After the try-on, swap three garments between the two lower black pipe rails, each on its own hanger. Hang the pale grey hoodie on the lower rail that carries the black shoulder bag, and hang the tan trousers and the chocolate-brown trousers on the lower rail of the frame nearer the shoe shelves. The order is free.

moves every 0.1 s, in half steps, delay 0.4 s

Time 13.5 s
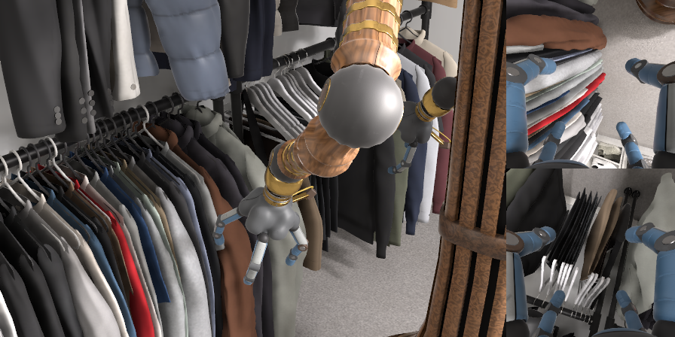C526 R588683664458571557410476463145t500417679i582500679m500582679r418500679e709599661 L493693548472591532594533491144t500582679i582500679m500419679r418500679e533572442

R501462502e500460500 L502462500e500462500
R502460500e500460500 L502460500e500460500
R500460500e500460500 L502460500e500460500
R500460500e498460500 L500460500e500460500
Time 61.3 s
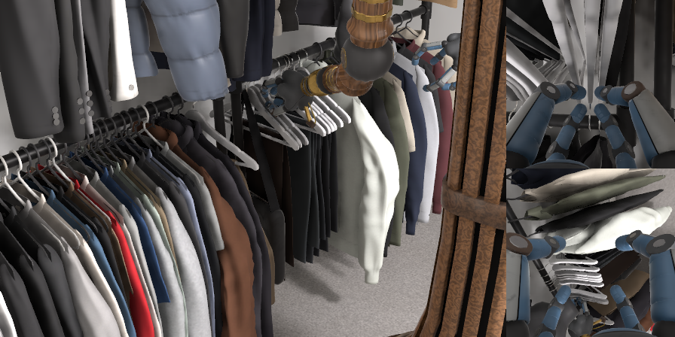C526 R635654728444565552464538415109t500436679i564500679m500564679r436500679e736539643 L508664717443541571463565433026t500523679i523500678m500478678r478500679e557592571

L486508513
L487506511
L489504510
L492504508
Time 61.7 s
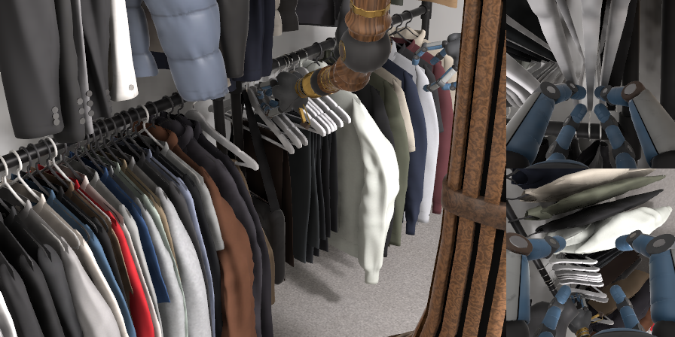C526 R636654728444565552464538415109t500436679i564500679m500564679r436500679e736539643 L504666721443540571463565433025t500522679i523500678m500478678r478500679e557589578

L495502503t500501500
hold
hold
Lt500496500i496500500m500504500r504500500
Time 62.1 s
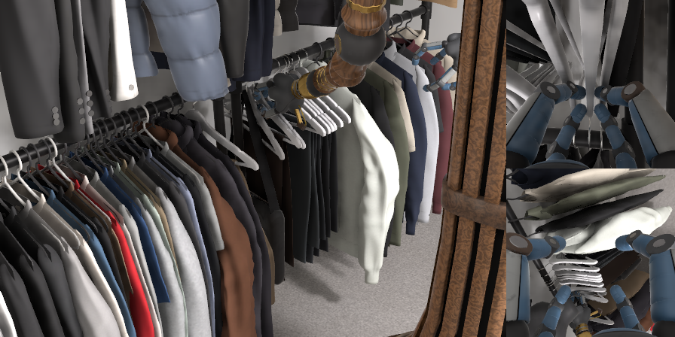C526 R635654728444565552464538415109t500436679i564500679m500564679r436500679e736539643 L501668724443541571463565433025t500522679i523500678m500477678r478500679e555587584

hold
Lt500496500i496500500m500505500r505500500
Lt500500499i499500499m500502499r501500499
Lt500492495i488501493m500513493r512500493
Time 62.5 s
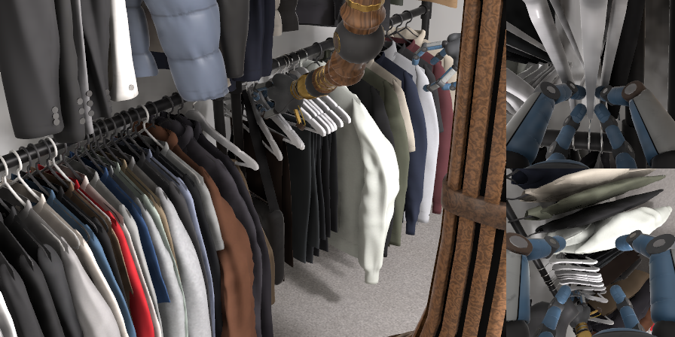C526 R635654728444565552464538415109t500436679i564500679m500564679r436500679e736539643 L501668725443541571463565433026t500522678i523500678m500477679r478500679e554586585

Lt500484490i477501486m500524485r523500485
Lt500479488i470500481m500531480r530500480
Li472501482m499529481
Lr527499482
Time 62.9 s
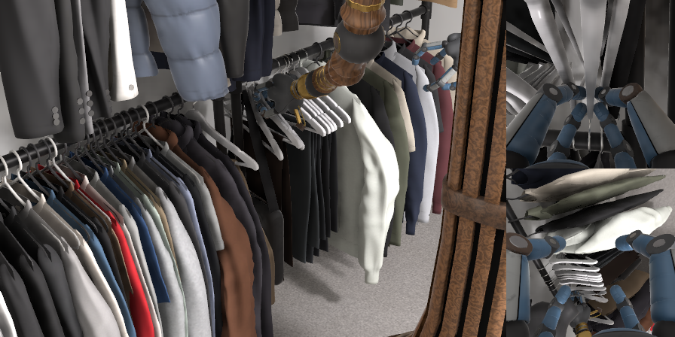C526 R635654728444565552464538415109t500436679i564500679m500564679r436500679e736539643 L501668725443541571463565433022t500520679i521500679m500479680r480500680e554586585

Lr526499483
hold
hold
hold
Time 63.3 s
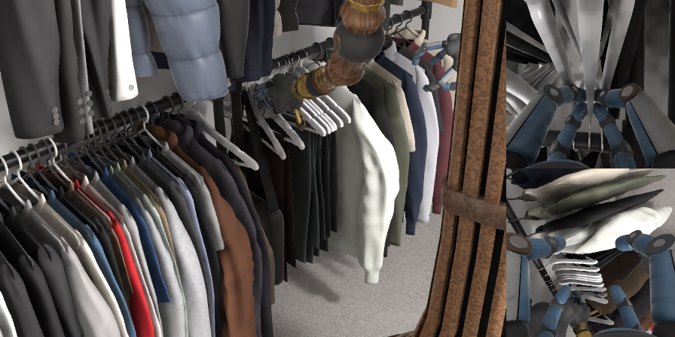C526 R635654728444565552464538415109t500436679i564500679m500564679r436500679e736539643 L501668725443541571463565433014t500516677i517499677m500482677r484500677e554586586

hold
L501494496
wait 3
L501490496
L501486494
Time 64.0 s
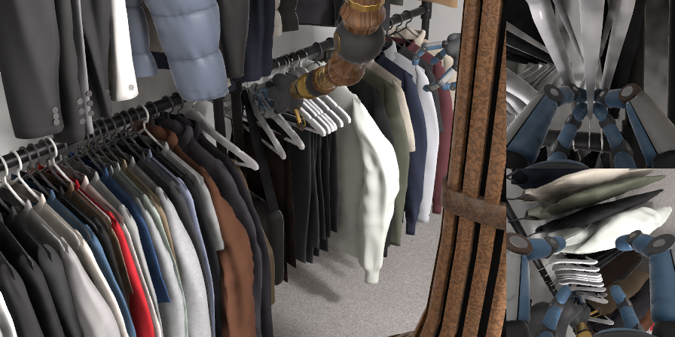C526 R635654728444565552464538415109t500436679i564500679m500564679r436500679e736539643 L501668725443541571463565433014t500516677i517499677m500483677r484500677e555586585

L504478491
L507472487
L513472483
L516472479
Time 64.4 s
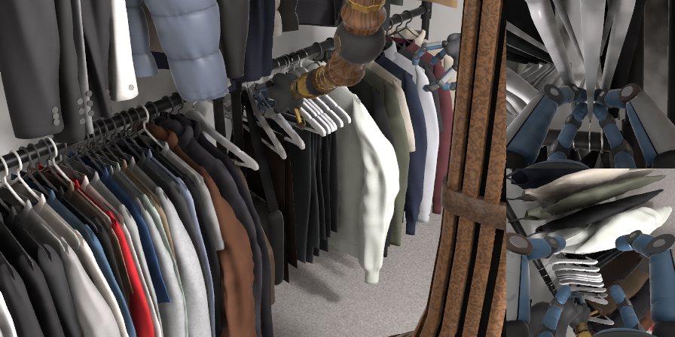C526 R635654728444565552464538415109t500436679i564500679m500564679r436500679e736539643 L501668724443541571463564433014t500516677i517500677m501483677r484501677e555587585

L519474474
L524476469
L529480460
L534484455
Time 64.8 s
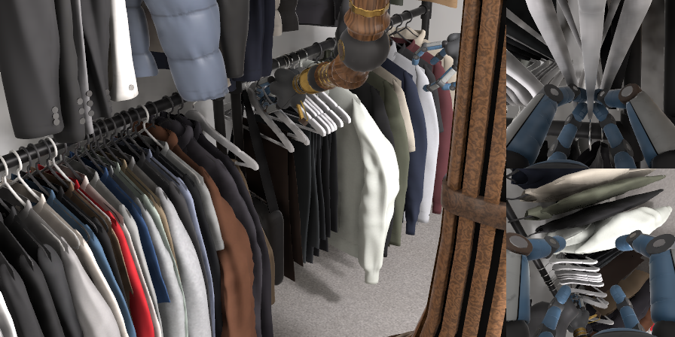C526 R635654728444565552464538415109t500436679i564500679m500564679r436500679e736539643 L503663722443542571463564433014t500516677i517500677m501483677r484501677e556589579

L540490450
L539494452
L522496469i474502483r525498483
L507496489
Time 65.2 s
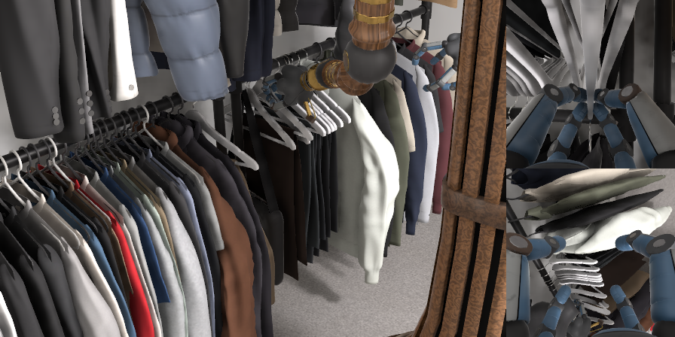C526 R635654728444565552464538415109t500436679i564500679m500564679r436500679e736539643 L509659715443542571463564433014t500516677i517500677m501483677r484501677e558593569

hold
hold
hold
hold
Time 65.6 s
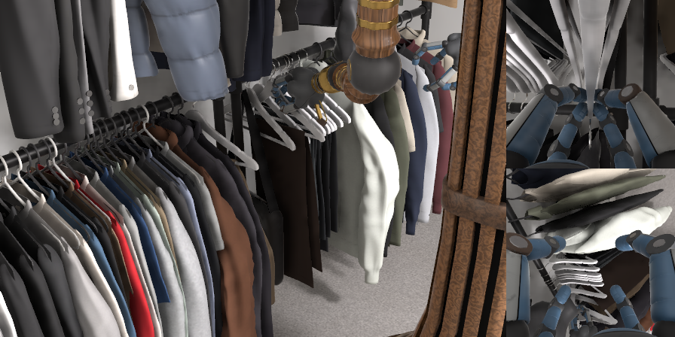C526 R636654728444565552464538415109t500436679i564500679m500564679r436500679e736539643 L515659707443542571463564433013t500516677i517500677m501483677r484501677e558595558

L528492462501500502500
L555490429
L563492417
L562492419t500482488m497526482r525497483
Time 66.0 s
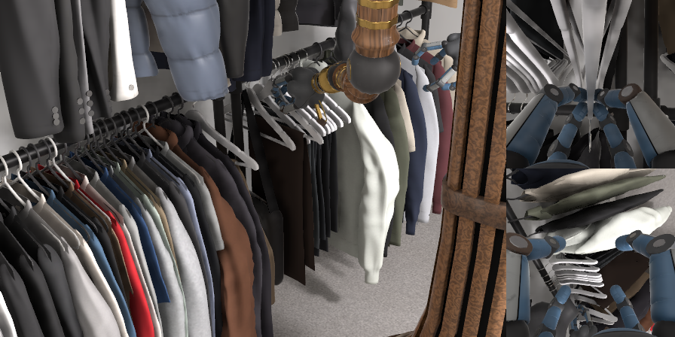C526 R635654728444565552464538415109t500436679i564500679m500564679r436500679e736539643 L515659707443541571463564433013t500516677i517500677m501484677r484501677e558595559

L559486422502500500500
L554474427502502500500
L547458429501504502500
L544446433e478494434
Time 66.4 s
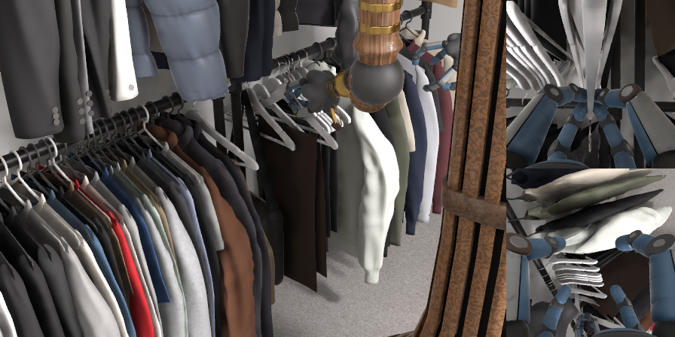C526 R635654728444564552464538415109t500436679i564500679m500564679r436500679e736539643 L526658693443541571463564433013t500516677i517500677m501484677r484501677e557597546

L542436434503502503500
L541432436503504503500
L540438434501506502500
L539448429502506500500
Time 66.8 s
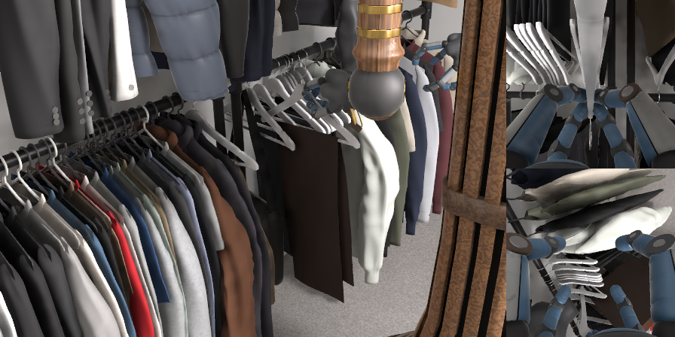C526 R635654728444565552464538415109t500436679i564500679m500564679r436500679e736539643 L538651677445542572462564434013t500516676i517500676m501484677r484501677e554596529

L538462423502508500500
L537476419503512503500
L532486415503516503500e460470424
L524494415502520500500e450462421
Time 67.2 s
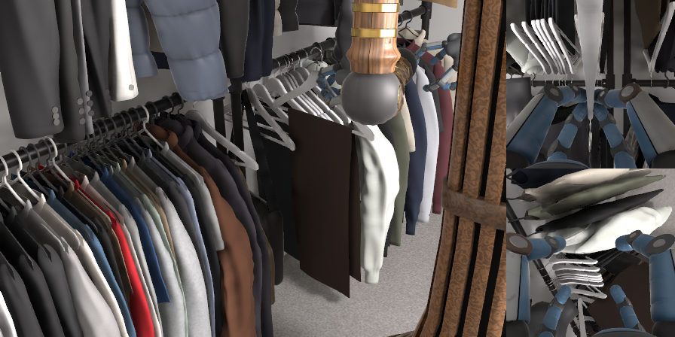C526 R635654728444565552464538415109t500436679i564500679m500564679r436500679e736539643 L548638663448541575459564436013t500516677i517500676m501484677r484501677e549594515

L511496418502524500500e445454418
L500498418501526502500e440448419
L495500414501522502500
L491498413502514500500
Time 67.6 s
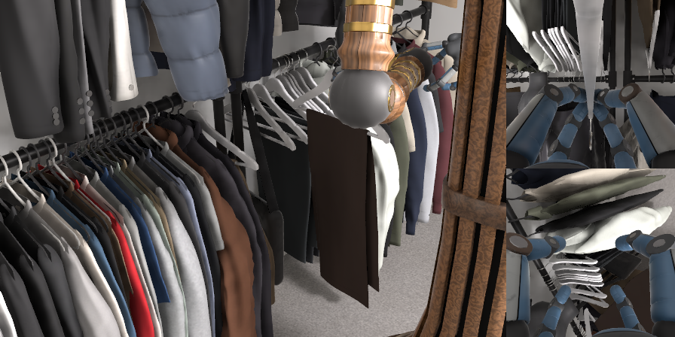C526 R636654728444564552464538415109t500436679i564500679m500564679r436500679e736539643 L556634645456541580452565441013t500516676i517500676m501484677r484501677e542589499

L482496415504504501500
L473498419504494501500t501483489i475503483r525496483e485454447
L464498437502484500500e504470462
L457498460502476500500e522488477
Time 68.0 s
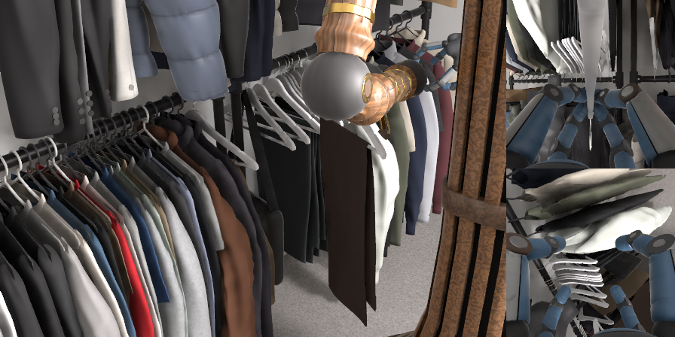C526 R635654728444564552464538415109t500436679i564500679m500564679r436500679e736539643 L556634627470541586442564449013t500516676i517500676m501484677r484501677e529577481

L453498488502472500500
L451500512501470502500
L451498537501470502500
L450498551502472500500
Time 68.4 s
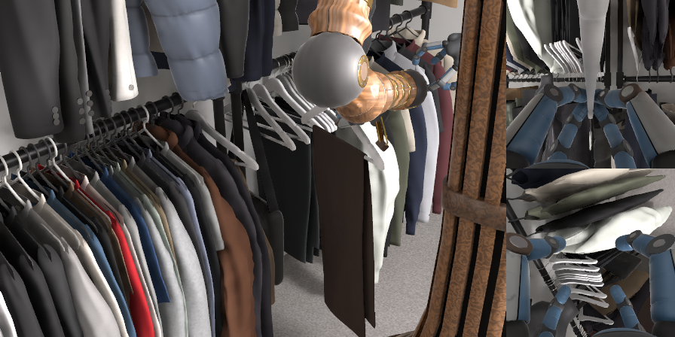C526 R636654728444564552464538415109t500436679i564500679m500564679r436500679e736539643 L549634611465541584446565446013t500516676i517500676m501484677r484501677e526567468

L447496561500472500500e542550560
L444500564500474500500e538550570
L442506566502480500500e532546570
L440514563502484500500e526540569
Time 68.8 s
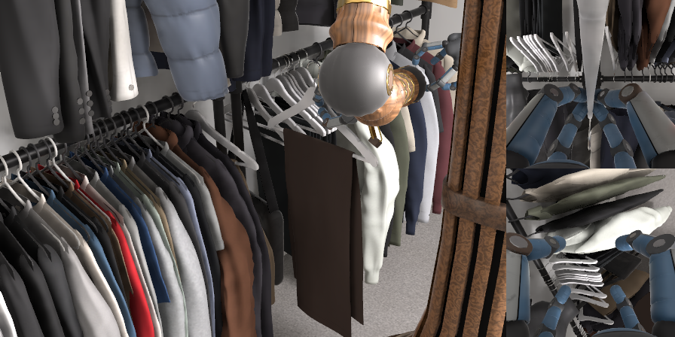C526 R636654728444564552464538415109t500436679i564500679m500564679r436500679e736539643 L538634615447540575459565436013t500516676i517500676m501483677r484500677e535572471

L440526559500486500500e521536569
L442538555500488500500t501483489i475504484m496526481
L445550552502492500500
L448558551501494502500
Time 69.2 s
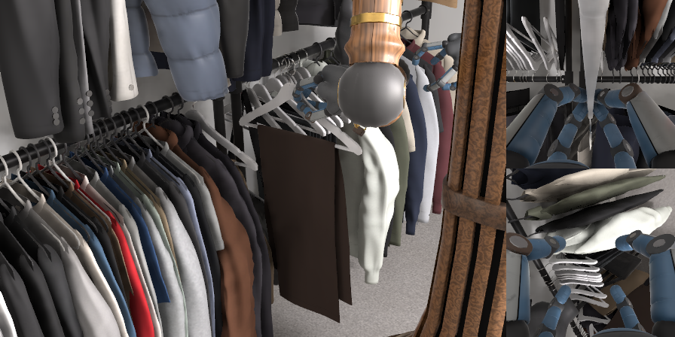C526 R636654728444565552464538415109t500436679i564500679m500564679r436500679e736539643 L527635628436540565470565430013t500516676i517500676m501484677r484501677e544583485

L446558550500496502500
L446552550500498500500
L446540550502498500500
L444526548
